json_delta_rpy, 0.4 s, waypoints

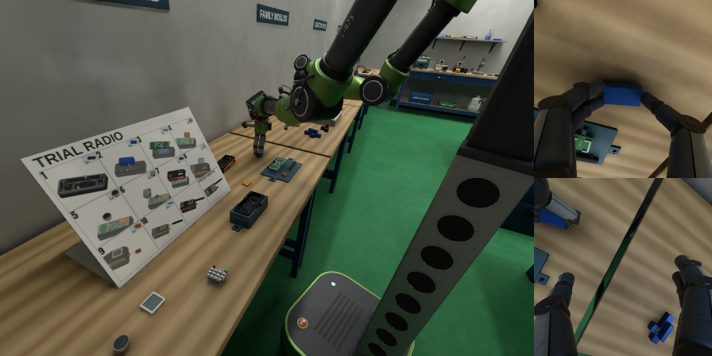R 612 -186 138, 38 12 -92, 75 -62 23, 126, tips 0 -75 146, 12 74 147, -12 74 147. L 599 -21 24, 0 0 -100, 53 -85 0, 45, tips 0 31 145, 12 -31 147, -12 -31 147. Base. Camera -66 687 478, 56 -64 -52, -73 -68 6

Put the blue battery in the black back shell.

{"right": {"position": {"x": -0.2, "y": 0.0, "z": 0.1}, "index": {"index_x": 0.0, "index_y": -0.1, "index_z": 0.0}}, "left": {"position": {"x": -13.0, "y": 15.9, "z": 48.6}, "rotation": {"roll": -2.0, "pitch": -12.1, "yaw": -13.0}, "grip": 0.24, "thumb": {"thumb_x": 0.0, "thumb_y": -11.2, "thumb_z": -2.4}, "index": {"index_x": 0.0, "index_y": 9.8, "index_z": -1.9}, "middle": {"middle_x": 0.0, "middle_y": 8.8, "middle_z": -1.9}}, "base": {"forward": -0.1, "left": 0.1, "turn_left": 0.0}}
